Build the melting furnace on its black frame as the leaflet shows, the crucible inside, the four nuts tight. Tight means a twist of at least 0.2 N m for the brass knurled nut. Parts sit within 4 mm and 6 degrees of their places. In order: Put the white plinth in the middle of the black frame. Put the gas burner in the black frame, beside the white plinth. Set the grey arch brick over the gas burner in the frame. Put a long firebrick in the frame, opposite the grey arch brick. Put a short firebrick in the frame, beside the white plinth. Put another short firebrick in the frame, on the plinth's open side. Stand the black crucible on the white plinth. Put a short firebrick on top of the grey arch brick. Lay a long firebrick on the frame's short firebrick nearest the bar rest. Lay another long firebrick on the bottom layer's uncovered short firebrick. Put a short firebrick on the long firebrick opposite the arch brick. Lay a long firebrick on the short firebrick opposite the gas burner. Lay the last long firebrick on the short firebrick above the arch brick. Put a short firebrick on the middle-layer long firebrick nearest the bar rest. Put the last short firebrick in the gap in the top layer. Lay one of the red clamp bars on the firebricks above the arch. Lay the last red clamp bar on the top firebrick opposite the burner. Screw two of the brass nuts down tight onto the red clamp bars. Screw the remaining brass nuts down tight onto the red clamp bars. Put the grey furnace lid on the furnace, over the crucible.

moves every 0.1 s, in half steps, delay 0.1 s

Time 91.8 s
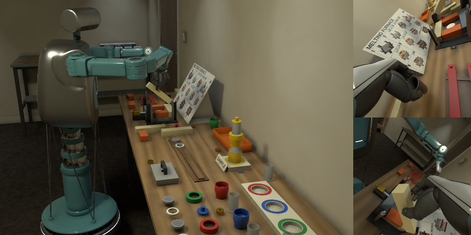C519 R472627737493600499477500597033t512523624i522571626m505570625e453585649 L474643842500600501415500553031t515477624i521430625m504432626e385599864

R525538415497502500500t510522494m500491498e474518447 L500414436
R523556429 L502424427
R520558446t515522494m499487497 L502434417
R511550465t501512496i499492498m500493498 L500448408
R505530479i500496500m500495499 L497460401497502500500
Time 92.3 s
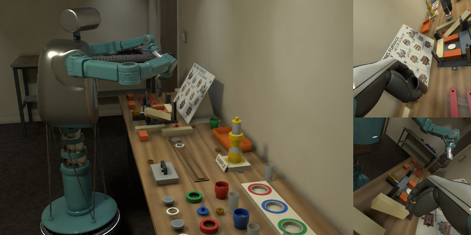C519 R477637719493600498477500597001t520543619i521555621m504563623e448590639 L474623823500600501415499553031t515477624i521430625m504432626e391592861

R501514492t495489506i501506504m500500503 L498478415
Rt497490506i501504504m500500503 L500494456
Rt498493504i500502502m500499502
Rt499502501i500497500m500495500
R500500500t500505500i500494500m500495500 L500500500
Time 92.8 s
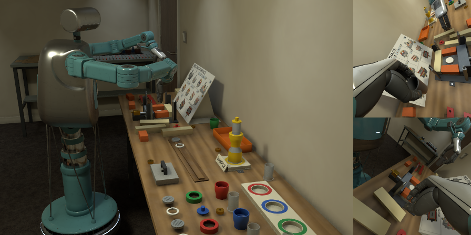C519 R478640717494600497477501597010t515535624i521559625m504560625e447591639 L474619809500600500415500553031t515477624i521430625m504432626e395591859

Rt500505500m500495500
Rt500504500i500495500m500495500
R502502496t500495500i500505500m500504500 L499500496t502479494i499514496m500508497
R510510483t500488500i500513500m500511500 L500500476t501481495i499512497m500507497
R520520466500500497500t500483500i500517500m500516500 L499504451t501483496i499511497
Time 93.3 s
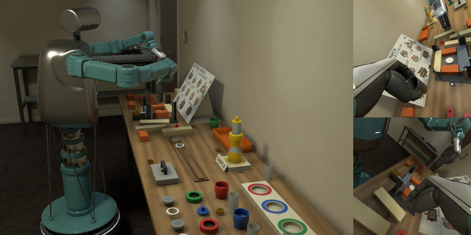C519 R478640717494600497477501597003t515538624i521555626m504556625e447592638 L474619808500600500415500553031t515477624i521430625m504432626e396592858

R528528447502500496500t500481500i500519500m500517500 L499512427t501484497i499510498m501506498
R535536435502498496500t500481500i500518500m500518500 L500522411
R540540429502498496500i500513500m500514500 L500534404t501485497i500509498
R542542428501498494500 L500544404
R538538433501500494500 L499554410
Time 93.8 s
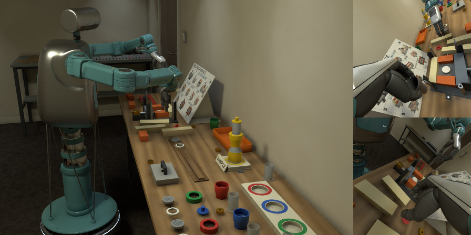C519 R487649702497600499476500597053t515513624i521581626m504581625e443596634 L474625787500600500415500553032t515478625i521430625m504431625e406595850

R531530443e495504494 L498560412t501486497m500505499e536524457
R523524456500500497500 L499568420e533528457
R518516470 L499570427m500505498e527534456
R509510486 L499570437e521538460
L500562448e516534464
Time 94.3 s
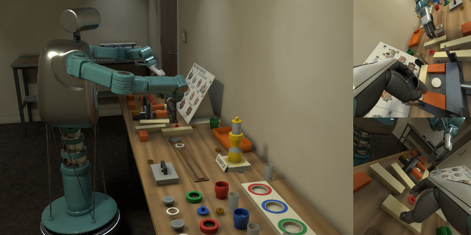C519 R494656690499600500476500597056t515511624i521582626m504583625e443597633 L474642766500600500415500553032t515478625i522430625m504431626e414603839

R500500500 L499550461e510528473
L501534474
L499518488
hold
L500500500
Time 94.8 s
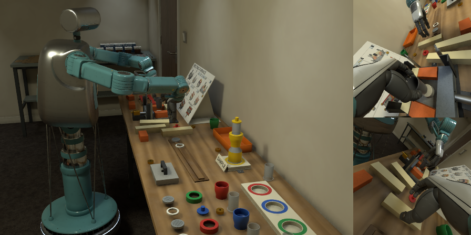C519 R494656689499600500476500597056t515511624i521582626m504583625e443597633 L474652758500600500415500553032t515478625i522430625m504431625e415607834

hold
hold
hold
R497518502500498500500 L500506500500498503500
R496538505500496497500 L503514500496498505500
R498554504 L503522500498500504500
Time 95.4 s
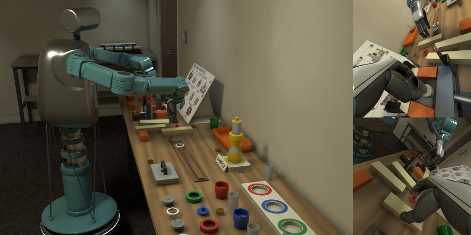C519 R494660690500600500475500597056t515511624i521582626m504583625e443599634 L474653758498600499415499553032t515478625i522430625m504431625e415608834

R500558503500498500500 L500524500
R498556501 L499516498
R498546501 L500506500
R500526500
R500510500
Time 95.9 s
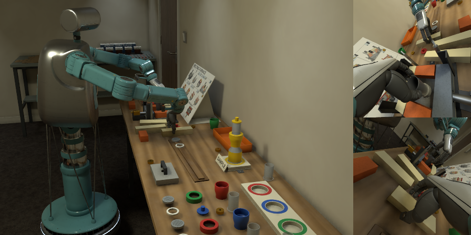C519 R493672690500600500474500597056t515511624i521582626m504583625e443604636 L474656758498600499415499553032t515478625i522430625m504431625e415610833

hold
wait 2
Rt500506500i500495500m500495500 Lt501493499i499504499m500502500
Lt500501500i500501500m500501500
Ri500495500m500495500 Li500499500m500499500
Rt500504500i500494500m500495500 Lt500501500i500498500m500498500
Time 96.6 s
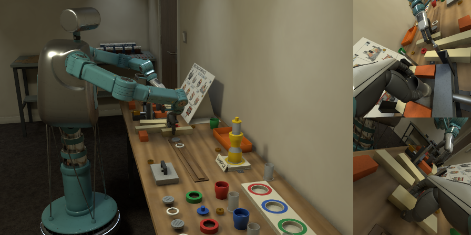C519 R493672690500600500474500597047t515516624i521577626m504578625e443604636 L474656758498600499415499553034t515480625i522429626m504431626e415610833

Rt500504500i500494500m500495500 Lt500501500i500498500m500497500
Ri500494500m500495500 Lt500502500i500497500m500497500
Rt500504500i500494500m500495500 Lt500507500i500493500m500492500
Rt499500500i500499500m500495500 Lt500505500i500494500
Rt500499500m500498500
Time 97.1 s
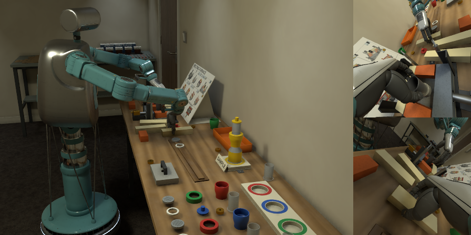C519 R493672690500600500474500597038t515519625i521571626m504571626e443604636 L474656758498600499415499553046t515484625i522422626m503423626e415610833

Rt500509498i500493498m500498499
Rt502519496i499487497m500496498
Rt502526493i499483495m500493497 Lm501500500
R500496500t502524494 L500498500
R500492500t502524494m500492498 L500494500
R500484500 L500484500
R500474500 L500472500t500499500
